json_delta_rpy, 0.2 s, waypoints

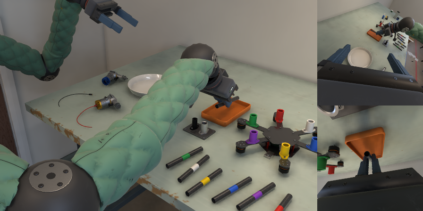R 902 165 46, 42 49 -76, -75 66 0, 11. L 610 349 213, 82 -32 -48, -30 -95 11, 110. Camera 741 -715 511, -3 88 -48, 100 3 -1

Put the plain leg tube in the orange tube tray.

{"right": {"position": {"x": 0.2, "y": -0.1, "z": -14.8}, "grip": 0.00}, "left": {"position": {"x": 0.1, "y": 0.0, "z": 0.0}, "rotation": {"roll": 0.1, "pitch": -0.1, "yaw": 0.0}}}
